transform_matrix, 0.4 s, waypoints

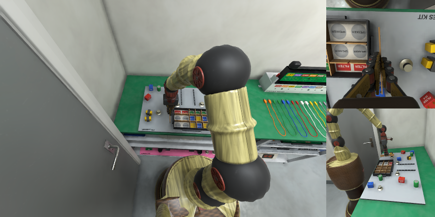R 506 57 955, 0 -1 -100, 15 99 -1, 2. Base. Camera 45 181 1736, 53 -9 -84, -16 -99 0
matrix: -0.989 0.146 0.002 0.506 0.146 0.989 -0.006 0.057 -0.003 -0.006 -1.000 0.955; gripper: 0.002
base: 0.000 0.000 0.000

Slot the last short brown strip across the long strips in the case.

matrix: -0.702 0.712 -0.001 0.503 0.712 0.702 -0.005 0.037 -0.003 -0.004 -1.000 0.960; gripper: 0.000
base: 0.000 0.001 0.000
